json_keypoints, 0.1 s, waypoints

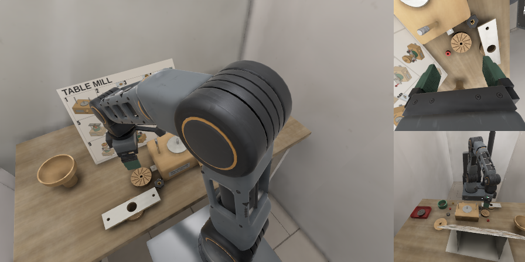R 394 129 170, 0 0 -100, -96 27 -1, 89. Base. Camera 6 127 662, 56 -33 -76, -51 -86 0
{"arm": {"points": [394.0, 129.4, 289.8, 446.9, 114.3, 170.1, 342.0, 143.5, 169.5]}, "base": [0.0, 0.0, 0.000]}

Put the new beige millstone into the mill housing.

{"arm": {"points": [390.8, 138.0, 230.3, 443.5, 122.1, 110.5, 339.1, 153.0, 110.0]}, "base": [-0.1, 0.0, -0.001]}
